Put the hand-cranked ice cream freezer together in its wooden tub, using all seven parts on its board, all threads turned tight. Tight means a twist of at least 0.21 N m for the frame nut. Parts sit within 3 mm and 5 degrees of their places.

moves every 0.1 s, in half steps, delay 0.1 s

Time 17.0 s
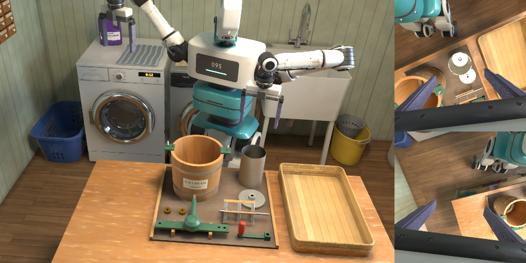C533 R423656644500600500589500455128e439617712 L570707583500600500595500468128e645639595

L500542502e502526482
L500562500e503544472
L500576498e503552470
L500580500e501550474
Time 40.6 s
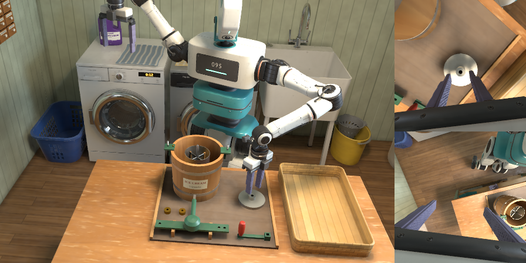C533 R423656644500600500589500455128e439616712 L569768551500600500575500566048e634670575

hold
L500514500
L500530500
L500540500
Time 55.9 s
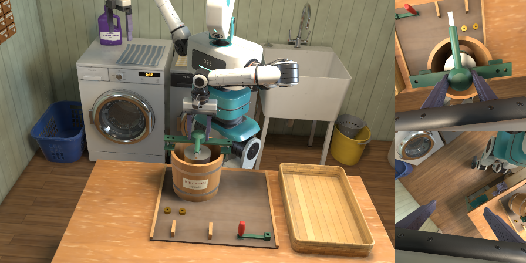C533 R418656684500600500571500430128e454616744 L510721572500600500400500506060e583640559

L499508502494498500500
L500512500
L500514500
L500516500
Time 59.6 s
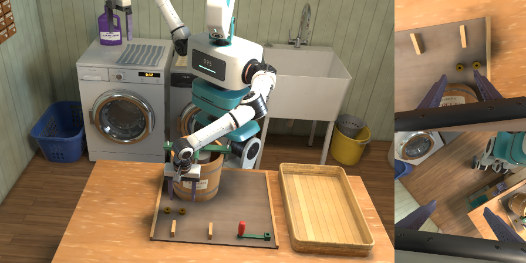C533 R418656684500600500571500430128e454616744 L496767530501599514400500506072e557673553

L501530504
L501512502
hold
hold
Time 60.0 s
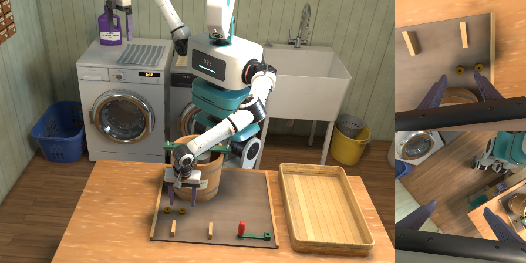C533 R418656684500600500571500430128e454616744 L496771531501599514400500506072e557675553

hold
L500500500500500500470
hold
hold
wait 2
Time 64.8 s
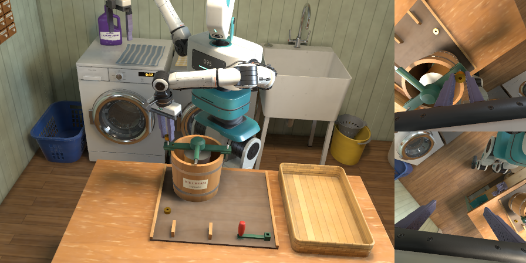C533 R418656684500600500571500430128e454617744 L479722573508599512416500555027e549646563

hold
L500508500
L500516500
L500520500
L500518500
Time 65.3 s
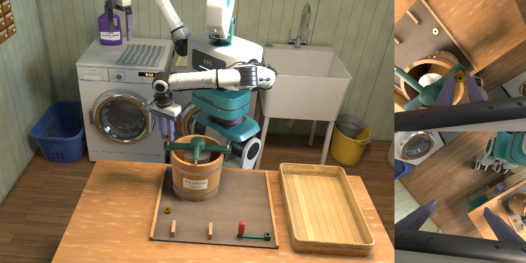C533 R418656684500600500571500430128e454617744 L479724573508599512416500555027e548647563

L500518500
L500518500
hold
L500502500501500502500
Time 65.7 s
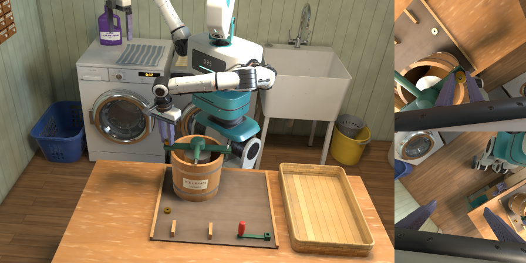C533 R418656684500600500571500430128e454617744 L479728573508599512416500555027e548648562

hold
hold
L500504500500500500517
hold
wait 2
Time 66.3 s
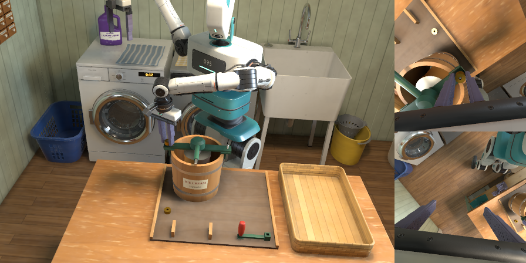C533 R418656684500600500571500430128e454617744 L479728573508599512416500555027e548648562

hold
hold
L500496500
L498480499
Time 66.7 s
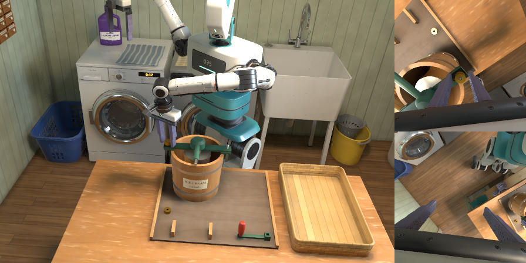C533 R418656684500600500571500430128e454617744 L479728573508599512416500555044e548648562

L496466493500496500500
L495462476498482499500
L493470456495466497500
L489500434493456498500
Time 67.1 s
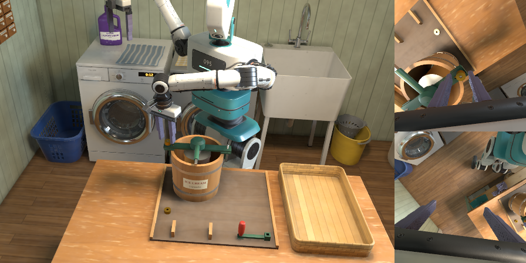C533 R418656684500600500571500430128e454617744 L478721570507599511411501546044e548646563

L482532420493454498500
L479550416493454498500
L482556420494454500500
L486562427494450500500
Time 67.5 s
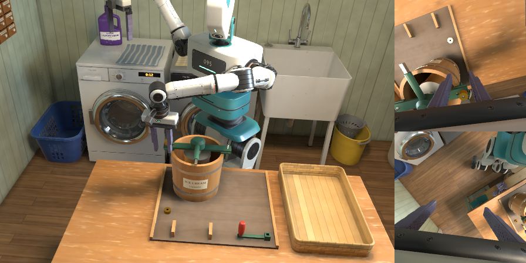C533 R418656684500600500571500430128e454617744 L475728552505599509401504512044e543653563

L492570433494446500500
L500578444492440500500
L509586453492436500500
L519588465492436500500
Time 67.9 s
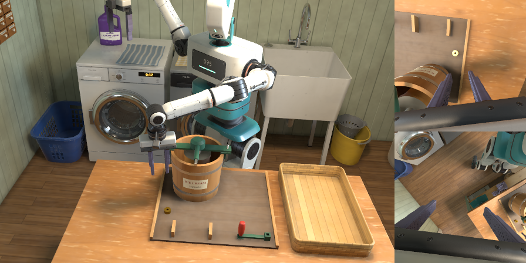C533 R418656684500600500571500430128e454617744 L474745539503600506405504468044e540663562

L524590474492436500500
L524586482494438502500e518538484
L521576487494444502500e521540485
L516556489496458501500e514532492
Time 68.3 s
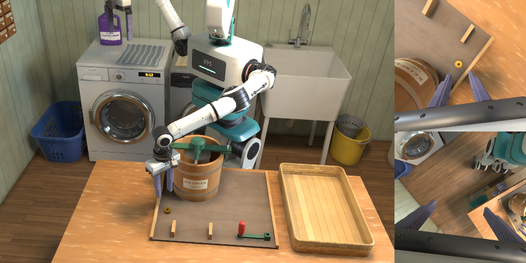C533 R418656684500600500571500430128e454617744 L479764533500600502431502428044e544671559

L510536493498474501500e507522496
L505518496498486501500
hold
L500500500
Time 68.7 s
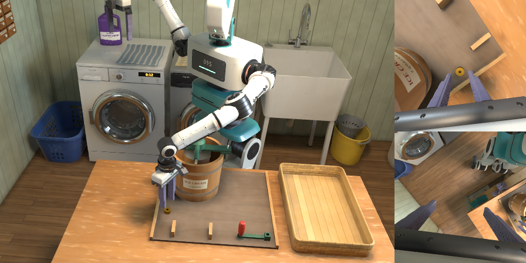C533 R418656684500600500571500430128e454617744 L481771532500600500445500416044e545674558

hold
L500502500500500500497
L500514500500500500497
L500528500
L500538500
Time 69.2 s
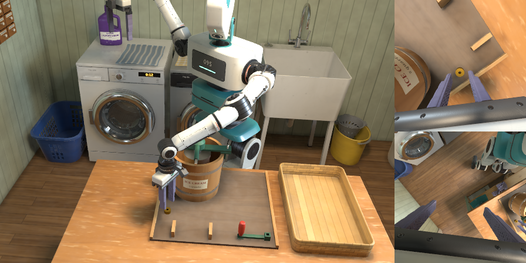C533 R418656684500600500571500430128e454617744 L481774532500600500445500416041e544676558

L500542500
L500538500
L500528500
L500514500
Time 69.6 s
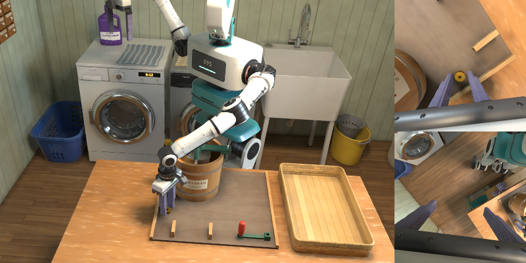C533 R418656684500600500571500430128e454617744 L481782532500600500445500416041e543682559

L500504500
hold
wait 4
R500502500499502498500
R500504500498506499500
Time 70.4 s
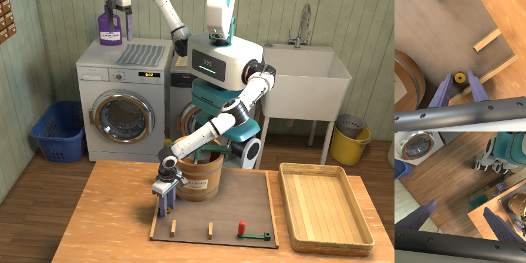C533 R418656684500600500571500429128e454617744 L481783532500600500445500416041e543682559

R501506502495510497500
R501508502494514495500
R499510502493518492500
R499514502491522490500e500506515
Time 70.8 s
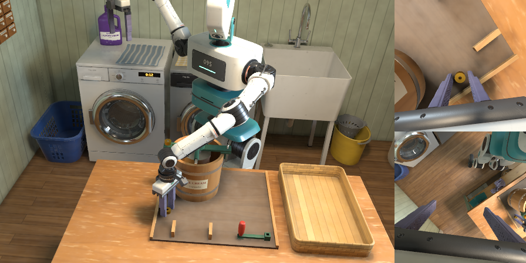C533 R418658684503600496564495423128e454619746 L481783532500600500445500416041e543682559

R501516502490526488500
R502518501490528486500
R502520501489532484500
R502522499486536481500e499518525
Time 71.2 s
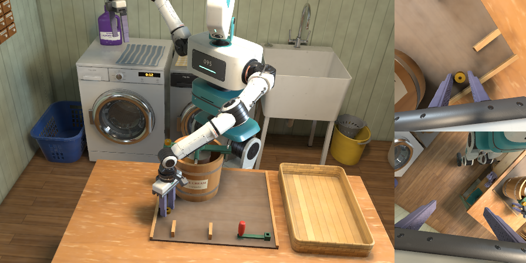C533 R418662685511598487546483413128e453622751 L481783532500600500445500416041e543682559

R503522497485540477500
R503522495486544475500 L500500500
R502524493487546471500
R503524491488548466500
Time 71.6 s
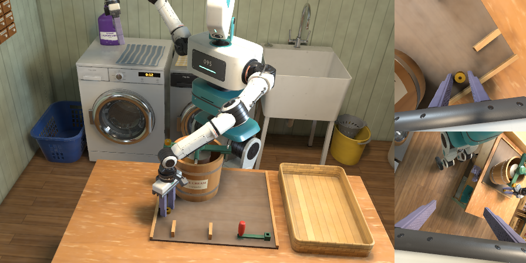C533 R419667684522593471511468406128e452627757 L481783532500600500445500416041e543682559

R506524486488550462500e497528526
R507524483489552455500
R506522479489552451500
R506520477490552447500
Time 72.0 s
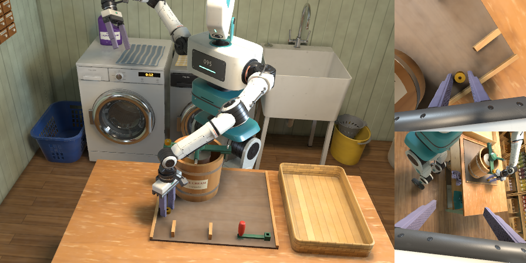C533 R420672680535580451463464414128e451635763 L481783532500600500445500416041e543682559

R505518474492552440500e489546526
R505516469494550433500e484552524
R504516465497548428500e485552519
R504514463500546423500e486552517
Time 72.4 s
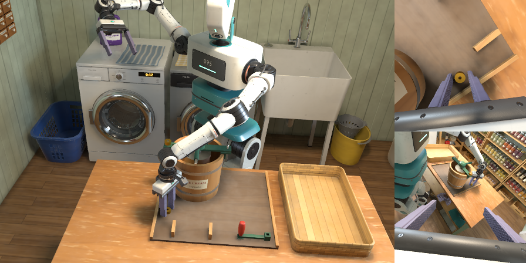C533 R421676674545557431421489440128e449645768 L481783532500600500445500416041e542682560

R502510460502542416500e485554513
R502510460505536411500e481556508
R504512463508530408500e481560506
R507510469512518409500e480564502
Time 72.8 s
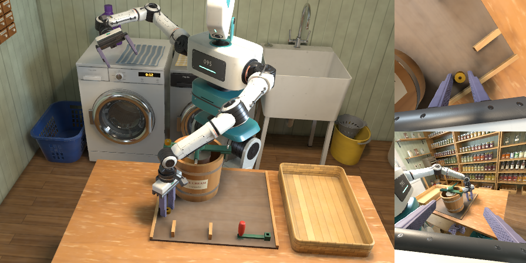C533 R422679665550527417419547466128e445658770 L481783532500600500445500416041e542682559

R518506478514502414500e472568492
R528504483515488425500e468566483
R537502485518476434500e465558473
R543502485522468441500
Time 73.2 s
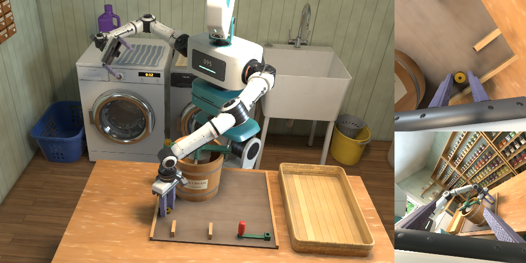C533 R427680660560501420464590474128e438673766 L481783532500600500445500416041e542682559

R547502482528464448500e460546456 Le499500498
R552500478534460452500e457534448
R554504478544458460500e457520442
R547516475555460469500e461510441
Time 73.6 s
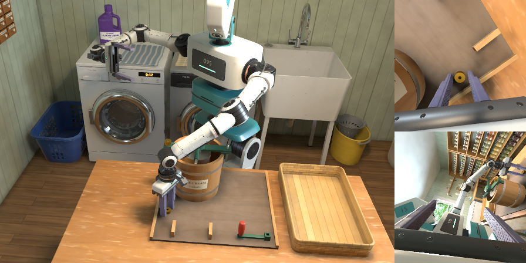C533 R438680656579490439508599494128e429681755 L481783532500600500445500416041e542682560

R536528473565470480500e466500443
R525538474570478489500e472492448
R516544476572486497500e479486456
R509548474574494503500e482482460
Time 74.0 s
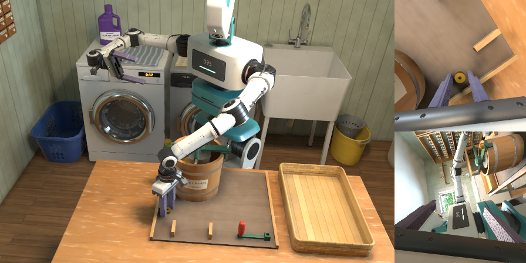C533 R445687650590504457518587545128e422679743 L481783532500600500445500416041e543682559

R503548474575500505500e484482461
R497546478573504507500e485480463
R492544480571510512500e488474462
R486542481569514515500e491470463
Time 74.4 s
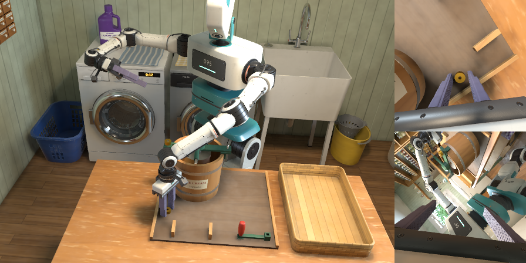C533 R446698645589531466515550586128e419675734 L481783532500600500445500416041e542682560

R478538484565520516500e491470463
R475532485564524518500e495470468
R471528488560528519500e497464468
R466526489556530521500
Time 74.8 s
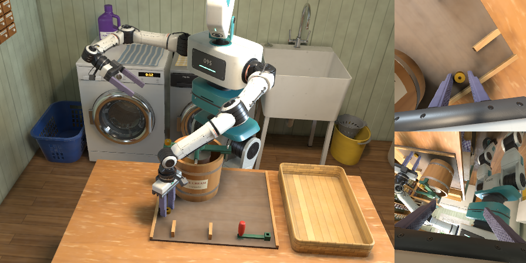C533 R441706641579557476527505596128e417667726 L481783532500600500445500416041e542682560

R461520489551532522500
R458514492547536525500
R457510494544538527500
R455506495539538524500
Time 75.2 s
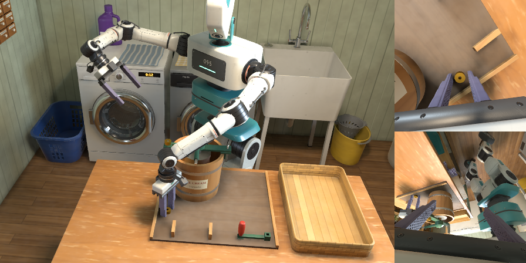C533 R432710639561578484552476582128e418660720 L481783532500600500445500416041e543682559

R453500495535538525500
R453496497531538526500
R454492499526538525500
R454488499522538525500
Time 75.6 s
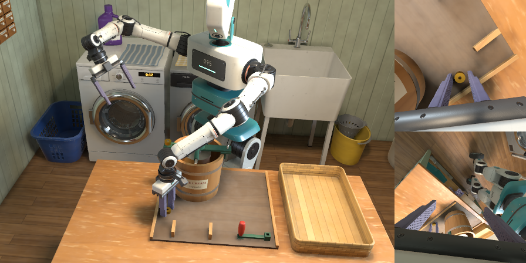C533 R421710638541591490578471555128e420652715 L481783532500600500445500416041e543682560

R456486499520536523500
R458486500517534522500
R461484501513532521500
R463482503510530520500
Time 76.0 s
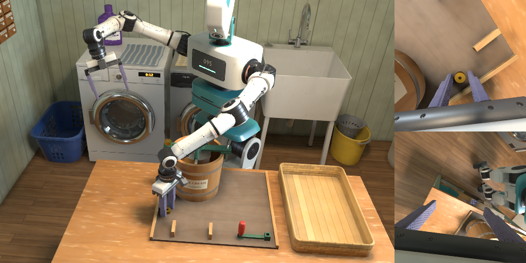C533 R411707638522597495594480527128e422646712 L481783532500600500445500416041e543682560

R467480502508528519500e512472492
R471482502507524515500
R476484503506520513500
R478486503504518513500
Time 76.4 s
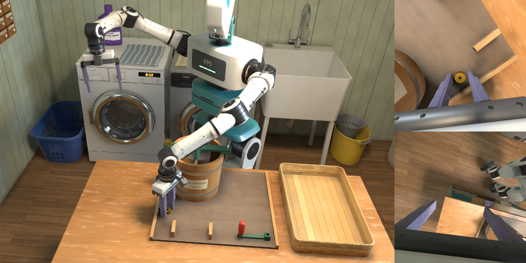C533 R404702639508600498600492506128e424642711 L481783532500600500445500416041e543682559

R482488501503514510500
R488490502502510508500
R492494500502508506500
R496496499
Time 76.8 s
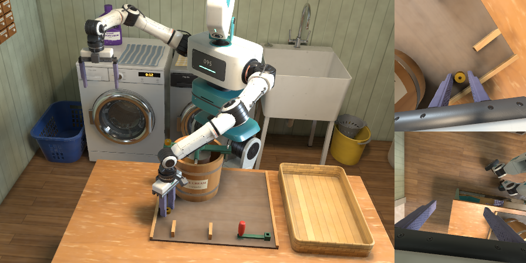C533 R401700639501600500600499495128e425640710 L481783532500600500445500416041e543682559

R498498501
hold
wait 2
R500502500500500500460 L500500500500500500460
R500502500500498500460 L499498498
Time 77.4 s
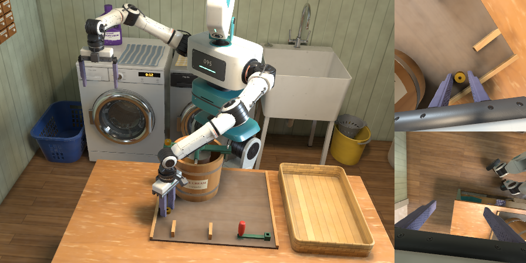C533 R400700639500600500600500494128e425640710 L481783532500600500445500416041e543682559

R505504496500486500460 L499484490
R510504491500472500500 L501466483
R518506484500454500500 L506442486500502500500
R523506480500438500460 L510420497
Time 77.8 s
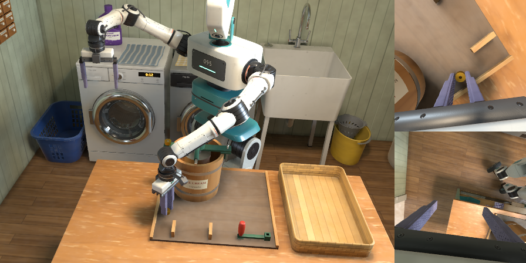C533 R402701638500600500599500510101e425640709 L481778529500600500445500416027e544678558

R529506477500428500460 L514406504500502500500
R530508474500422500460 L515402508500504500500
R529510472500418500460 L517400509
R530510474500418500460e501504483 L517400509501504498500
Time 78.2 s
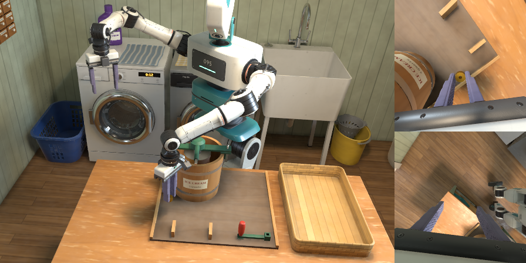C533 R408702633500600500578500563083e424642705 L484757530499600499443499418027e553664556

R530508474498418501470e501502483 L516402510e524442503
R530508474498418501500e501506481 L518404511502504499500e525442505
R530510474500418500500 L521404515502508499500e531450505
R532508474500418500500 L525406520502512499500
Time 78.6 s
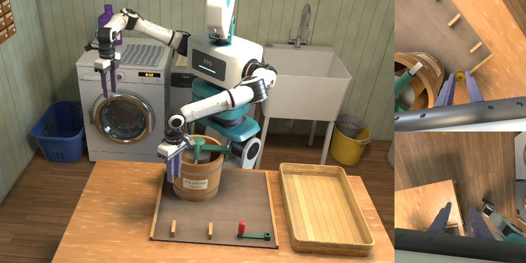C533 R415704627500600500525500597043e424643700 L488735533500600500440500420027e559652557

R530508474500418500500 L532412530500518500500
R530510474500418500500 L544422541499528498500
R530508474500418500500 L551438551499538498500
R530508474500418500500 L560456561502546499500
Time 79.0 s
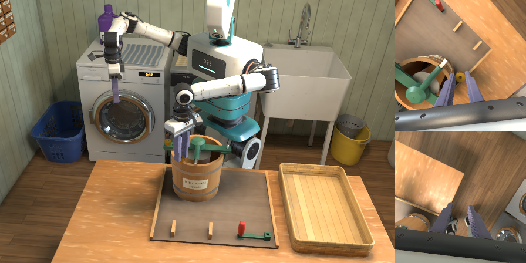C533 R422706621500600500463500593042e424646695 L496716540500600499427499432027e572643558

R530510474499418498500 L564476568502554499500
R532508474499420498500 L566492574502558499500
R530510474500420500500 L569502575501558498500e568506503
R529508472498418501500 L568508574501556498500e562510504
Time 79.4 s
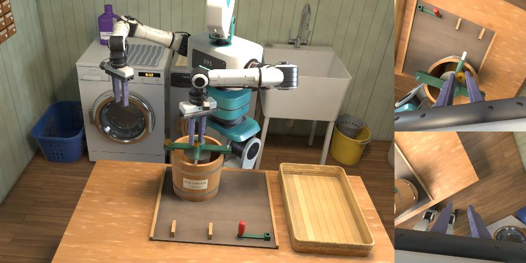C533 R429708615500600500415500553042e425648689 L511711556499600499406499467027e588643558

R531508472500418500500 L562518567502548499500e555520502
R530510474500418500500 L553528557502538499500e546522501
R530510474500418500500 L539532538504522499500e530516502
R530510474500418500500 L523528522502508499500e516516499
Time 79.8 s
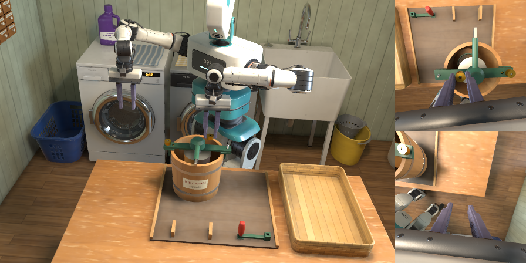C533 R435710609500600500400500492042e427651682 L524716569499600499400499500027e599647558

R530508474499418498500 L509516510e506510498
R530508474499418498500 L503506503
R529510472498418501500 L500500500501500498500
R529510472498418501500e514506471 L500500500
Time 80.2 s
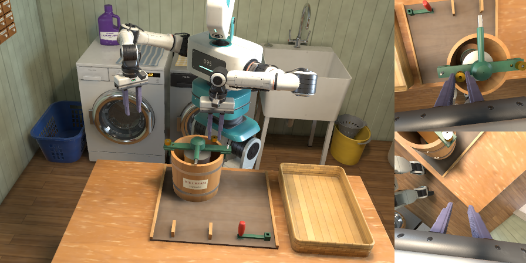C533 R442712603500600500425500434042e429654676 L526719571499600500400499501027e600648558

R530508474500418500500e516504470 L500500500500500500500
R530508474500418500500e516508470
R530510474500418500500
R530510474500418500500
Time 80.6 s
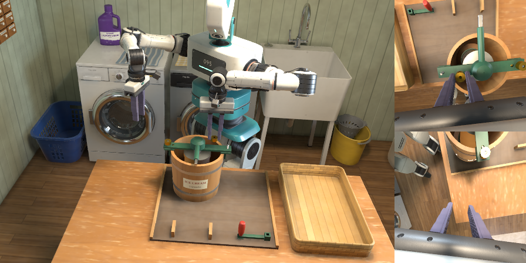C533 R449714597500600500479500402042e433655669 L526719571500600500400500501027e600648558

R530508474500418500500
R530508474500418500500
R530508474500418500500
R530508474500418500500
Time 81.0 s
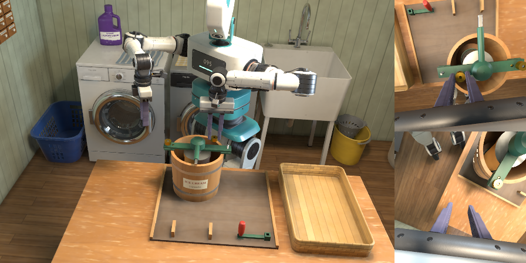C533 R456716592500600501541501409042e437658662 L526719571500600500400500501027e600648558

R530508474498418501500
R530510474498420501500
R529510477500426500500
R523506479500434500500
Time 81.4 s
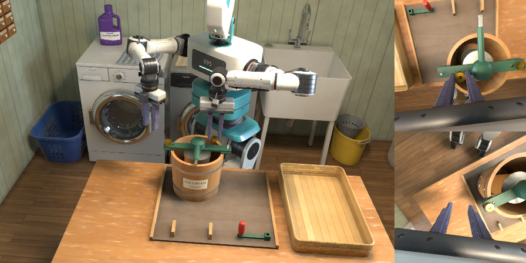C533 R462718586500600500587500450042e442660657 L526719571500600500400500501027e600648558

R516504485500452500500
R512504490500468500500
R507502496500484500500
hold
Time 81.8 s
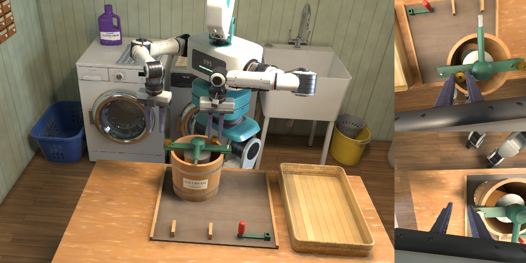C533 R466719583500600500598500481042e445661654 L526719571500600500400500501027e600648558

hold
B500500502
B500500511
B500500527
R501500498 L502500499 B500500540
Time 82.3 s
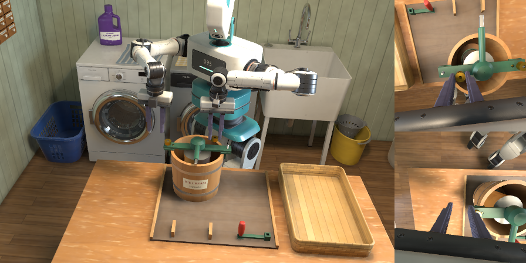C533 R468719581500600500599500484042e446661650 L528719571500600500400500499027e604648560

R503500497 B500500542
B500500531
B500500513
R494500503
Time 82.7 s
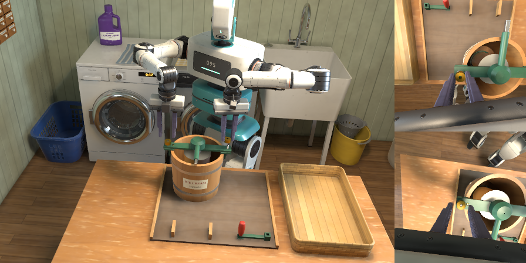C533 R480719573500600500600500494042e449661641 L541719570499600500401500488027e616649566

hold
R500500500
L500500500
hold
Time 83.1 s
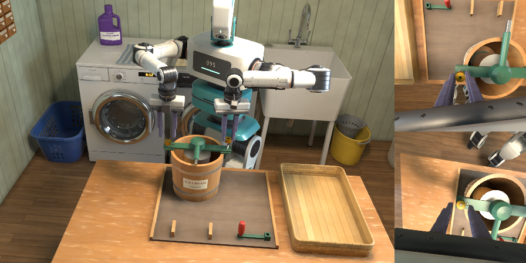C533 R479719573500600500600500494042e449661641 L540719570500600500401500488027e615648566

hold
hold
R500502500 L500502500498500500500
R502514500 L502508500492500499500
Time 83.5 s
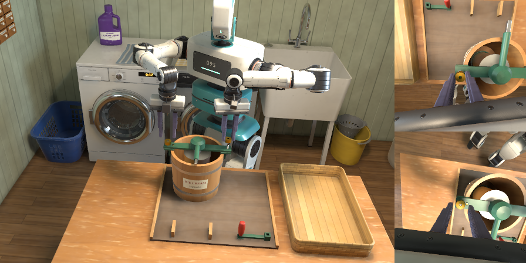C533 R479719573500600500600500494042e449661641 L540719570500600499401500488027e615648566

R502526500 L502514500486500498500
R500528500 L500516498486500498500
R498526500 L500516498490500500500
R500524500 L502516500
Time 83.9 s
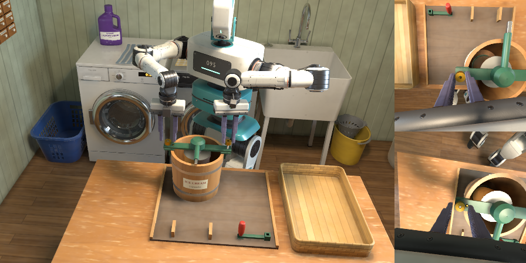C533 R479725573500600500600500494042e448664641 L540722569501599490401500488027e614648566

R502520500 L502516500
R502512500 L500518500
L500516500
L500510500
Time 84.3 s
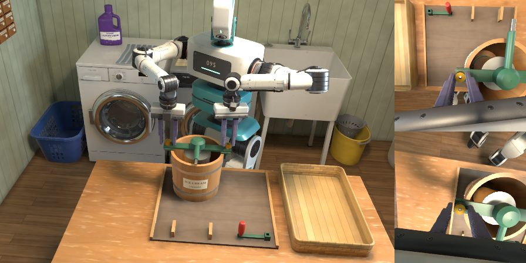C533 R479728573500600500600500494042e448666641 L540726569501599489401499488027e613649565

hold
hold
L500506500500500500511
hold
hold
